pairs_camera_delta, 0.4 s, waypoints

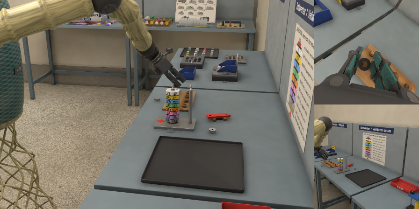R 96 -115 1729, 64 60 48, 34 34 -88, 33. Base. Camera 591, -1 -93 -36

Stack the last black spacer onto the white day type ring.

position x=-6 y=-29 z=-104 rotation rx=+0.0 ry=-0.1 rz=+0.1 grip=-8 | base forward=+0 left=+0 turn_left=+0.0
